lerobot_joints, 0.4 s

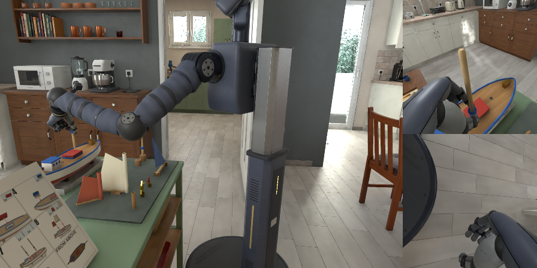R joints -14 9 -1 36 -1 -20 2, 88 -339 417, -56 -15 -81, 83 -6 -56, 31, tips 15 24 124, 21 70 125, 4 70 125, -12 70 122, -28 73 110. L joints 0 56 24 84 79 -69 6, 498 541 981, 14 -49 -86, -96 -28 1, 5, tips 15 -33 124, 16 -60 125, 7 -45 62, -10 -43 56, -22 -42 51. Torso joints 749. Base. Camera -662 956 1286, 67 -69 -27, -72 -70 1
{"right_j1.pos": -13.8, "right_j2.pos": 9.3, "right_j3.pos": -1.0, "right_j4.pos": 36.1, "right_j5.pos": -1.2, "right_j6.pos": -19.6, "right_j7.pos": 2.0, "right_grip.pos": 32, "right_thumb_x.pos": 15.1, "right_thumb_y.pos": 24.0, "right_thumb_z.pos": 124.0, "right_index_x.pos": 20.9, "right_index_y.pos": 69.6, "right_index_z.pos": 125.1, "right_middle_x.pos": 4.1, "right_middle_y.pos": 69.9, "right_middle_z.pos": 124.8, "right_ring_x.pos": -12.4, "right_ring_y.pos": 70.4, "right_ring_z.pos": 121.7, "right_little_x.pos": -27.7, "right_little_y.pos": 72.7, "right_little_z.pos": 109.6, "left_j1.pos": 0.0, "left_j2.pos": 55.6, "left_j3.pos": 24.4, "left_j4.pos": 83.5, "left_j5.pos": 79.5, "left_j6.pos": -68.9, "left_j7.pos": 5.8, "left_grip.pos": 5, "left_thumb_x.pos": 15.1, "left_thumb_y.pos": -32.7, "left_thumb_z.pos": 123.7, "left_index_x.pos": 16.4, "left_index_y.pos": -59.8, "left_index_z.pos": 125.2, "left_middle_x.pos": 6.5, "left_middle_y.pos": -45.1, "left_middle_z.pos": 62.4, "left_ring_x.pos": -10.1, "left_ring_y.pos": -43.2, "left_ring_z.pos": 55.7, "left_little_x.pos": -21.9, "left_little_y.pos": -41.9, "left_little_z.pos": 51.1, "t1.pos": 748.7, "forward.pos": 0.0, "left.pos": 0.0, "turn_left.pos": 0.0}

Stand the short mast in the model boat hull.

{"right_j1.pos": -13.7, "right_j2.pos": 9.3, "right_j3.pos": -1.0, "right_j4.pos": 36.0, "right_j5.pos": -1.1, "right_j6.pos": -19.6, "right_j7.pos": 2.0, "right_grip.pos": 32, "right_thumb_x.pos": 15.2, "right_thumb_y.pos": 23.7, "right_thumb_z.pos": 124.0, "right_index_x.pos": 20.9, "right_index_y.pos": 69.7, "right_index_z.pos": 125.1, "right_middle_x.pos": 4.1, "right_middle_y.pos": 70.0, "right_middle_z.pos": 124.9, "right_ring_x.pos": -12.5, "right_ring_y.pos": 71.2, "right_ring_z.pos": 121.7, "right_little_x.pos": -27.5, "right_little_y.pos": 72.7, "right_little_z.pos": 109.6, "left_j1.pos": 4.5, "left_j2.pos": 54.8, "left_j3.pos": 21.8, "left_j4.pos": 71.7, "left_j5.pos": 78.5, "left_j6.pos": -64.9, "left_j7.pos": -0.5, "left_grip.pos": 0, "left_thumb_x.pos": 17.0, "left_thumb_y.pos": -48.1, "left_thumb_z.pos": 118.2, "left_index_x.pos": 18.7, "left_index_y.pos": -44.4, "left_index_z.pos": 119.9, "left_middle_x.pos": 6.5, "left_middle_y.pos": -45.1, "left_middle_z.pos": 62.3, "left_ring_x.pos": -10.2, "left_ring_y.pos": -43.5, "left_ring_z.pos": 55.4, "left_little_x.pos": -21.5, "left_little_y.pos": -41.9, "left_little_z.pos": 51.2, "t1.pos": 748.7, "forward.pos": 0.0, "left.pos": 0.0, "turn_left.pos": 0.0}
